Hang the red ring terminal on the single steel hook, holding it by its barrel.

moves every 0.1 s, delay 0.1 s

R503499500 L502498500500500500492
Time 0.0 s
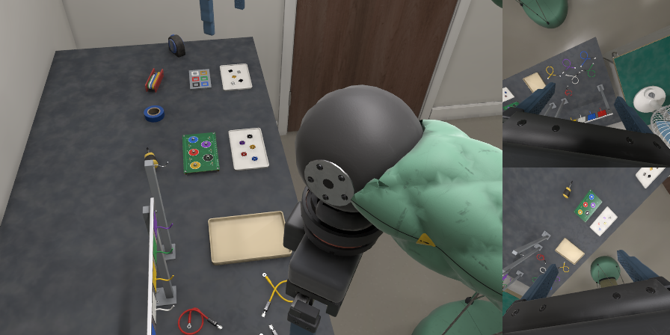C546 R485608463500600500547500588110e608574490 L517607308500600500453500412110e623572240

L501502502499502501500
R502498501 L499509505498505501478
L496520510498510501500
L493531515497516502477
L491542520497520503500e470519498
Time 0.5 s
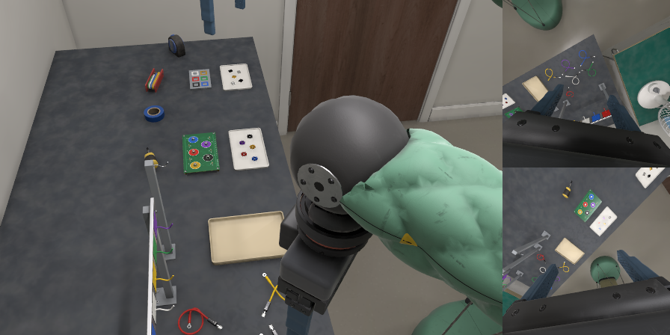C546 R485608463500600500547500588110e608574490 L515613311499600497444497417071e620573240

L489550524498522502481e466521499
L489554527499522502500e462523500
L489556529499520502491e461523502
L489556530499517502500e461520506
L489555529499514503493e463516510
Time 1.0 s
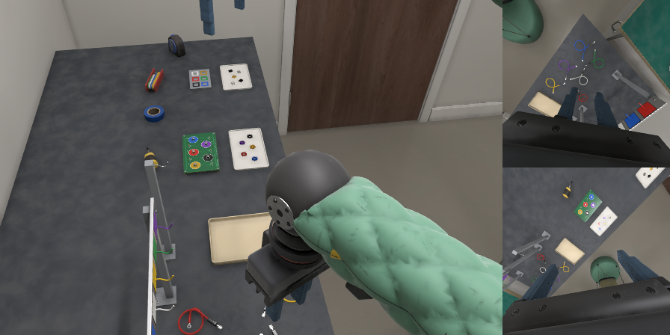C546 R485608463500600500547500588110e608574490 L509641324494600495418492443032e605584239

L489556530499512504500e463513513
L489555529499511504494e463510516
L487555529499511504500
L484554528499511503496
L481554527500511502500
